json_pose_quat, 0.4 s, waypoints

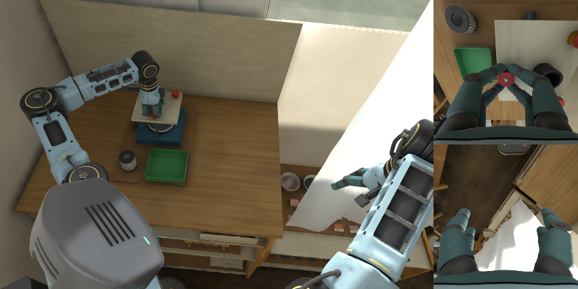R 559 -109 475, 0 0 -100, 0 100 0, 112, tips 19 -66 131, 19 66 131, -19 66 131, -19 -66 131. L 347 560 201, 0 0 -100, 56 83 0, 4, tips 19 11 131, 19 -8 132, -19 -10 132, -19 10 133. Base. Camera 137 -150 1052, 33 46 -82, 86 -51 5
{"right": {"position": [0.559, -0.109, 0.475], "rotation": [0.001, 0.000, -1.000, 0.001], "gripper": 0.112, "thumb": [0.019, -0.066, 0.131], "index": [0.019, 0.066, 0.131], "middle": [-0.019, 0.066, 0.131], "ring": [-0.019, -0.066, 0.131]}, "left": {"position": [0.347, 0.560, 0.201], "rotation": [0.002, 0.296, 0.955, -0.002], "gripper": 0.004, "thumb": [0.019, 0.011, 0.131], "index": [0.019, -0.008, 0.132], "middle": [-0.019, -0.010, 0.132], "ring": [-0.019, 0.010, 0.133]}, "base": [0.000, 0.000, 0.000]}

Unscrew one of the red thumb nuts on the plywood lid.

{"right": {"position": [0.560, -0.109, 0.474], "rotation": [0.000, 0.000, -1.000, 0.000]}, "left": {"position": [0.346, 0.561, 0.200], "rotation": [0.000, -0.249, 0.969, -0.002], "gripper": 0.000, "thumb": [0.019, -0.013, 0.118], "index": [0.019, 0.025, 0.108], "middle": [-0.019, 0.026, 0.108], "ring": [-0.019, -0.024, 0.109]}}
